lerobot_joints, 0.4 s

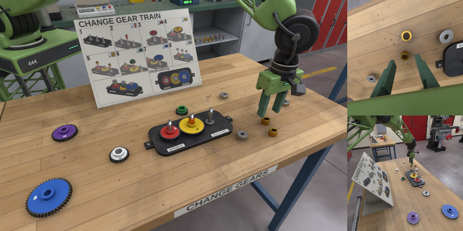R joints -5 62 65 0 53 44, 1081 98 892, 0 0 -100, -63 -78 0, 47. Torso joints 707. Base. Camera 1079 -484 1279, -39 69 -61, 87 48 -2
{"j1.pos": -5.5, "j2.pos": 61.9, "j3.pos": 64.9, "j4.pos": -0.1, "j5.pos": 53.4, "j6.pos": 44.2, "grip.pos": 45, "t1.pos": 707.4, "forward.pos": 0.0, "left.pos": 0.0, "turn_left.pos": 0.0}

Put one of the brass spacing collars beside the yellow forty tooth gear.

{"j1.pos": -5.5, "j2.pos": 62.8, "j3.pos": 65.1, "j4.pos": -0.1, "j5.pos": 52.2, "j6.pos": 44.2, "grip.pos": 34, "t1.pos": 707.3, "forward.pos": 0.0, "left.pos": 0.1, "turn_left.pos": 0.0}
